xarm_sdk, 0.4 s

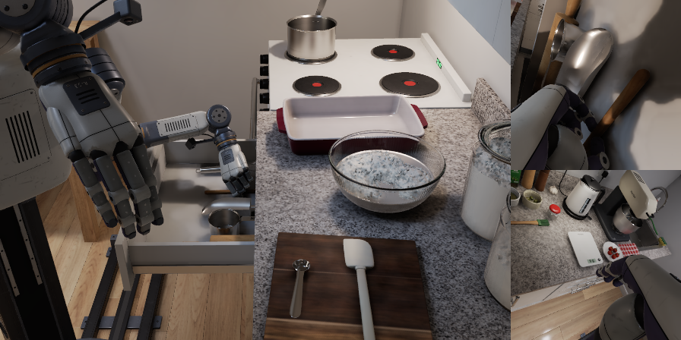R 625 -11 549, 0 0 -100, 100 0 0, 96, tips 15 -12 123, 21 106 124, 4 106 125, -13 107 122, -28 104 102. L 115 575 -1, 31 30 -90, -73 68 -2, 1, tips 18 -35 106, 19 -57 108, 7 -44 63, -10 -42 56, -22 -41 51. Base. Camera 1110 -230 908, -64 55 -54, 66 75 -2
right.set_servo_cartesian([624.8, -10.8, 549.3, 180.0, 0.0, 90.0])
right.set_gripper_position(850)
right.move_thumb(14.9, -12.0, 123.1)
right.move_index(21.1, 105.6, 124.2)
right.move_middle(3.9, 106.3, 125.3)
right.move_ring(-12.5, 106.7, 121.6)
right.move_little(-28.1, 104.3, 102.2)
left.set_servo_cartesian([115.3, 575.2, -1.1, -178.6, 25.7, -132.5])
left.set_gripper_position(10)
left.move_thumb(17.8, -34.6, 105.7)
left.move_index(18.7, -57.1, 107.7)
left.move_middle(6.6, -44.2, 63.3)
left.move_ring(-10.1, -41.8, 56.5)
left.move_little(-21.7, -41.4, 51.3)
base.move(0.0, 0.0, 0.0)

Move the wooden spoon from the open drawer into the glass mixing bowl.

right.set_servo_cartesian([624.8, -11.4, 549.4, 180.0, 0.0, 90.0])
left.set_servo_cartesian([88.0, 545.2, 0.0, -178.6, 25.7, -132.6])
left.set_gripper_position(0)
left.move_thumb(17.8, -35.5, 105.7)
left.move_index(18.7, -55.1, 106.7)
left.move_middle(6.6, -44.5, 66.3)
left.move_ring(-10.3, -41.9, 58.3)
left.move_little(-20.8, -40.5, 53.2)
base.move(0.1, -0.1, 0.0)
